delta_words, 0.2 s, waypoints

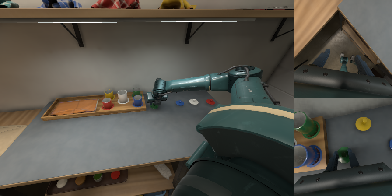R 46 450 574, -9 84 54, 98 -1 18, 30. L -437 348 41, -9 99 10, 74 0 67, 80. Base. Head -42 36. Camera 486, 0 59 81, 100 0 0

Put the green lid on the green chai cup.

R down 3 close 3 L right 0 B500500500
